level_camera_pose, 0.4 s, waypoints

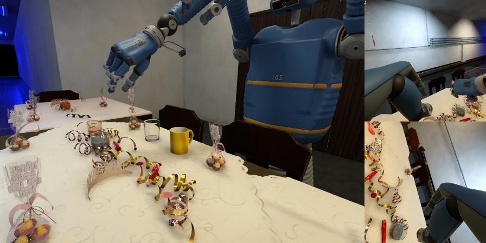R -243 71 797, -53 83 18, -40 -5 -92, 30, tips 27 36 198, 27 113 200, 11 70 119, -18 64 106. L 39 -146 580, -47 82 34, 86 33 40, 15, tips 27 -46 198, 28 -104 200, 11 -70 120, -19 -65 107. Camera 340, 0 25 97, 100 0 0
R439518449447583518460495408030t500500500i500500500m500500500r500500500 L510463395453582534586533540015t500500500i500500500m500500500r500500500

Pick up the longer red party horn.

R439544449447583518461495408030m500500499 L510490395453581534585533540015t500500501i500499500
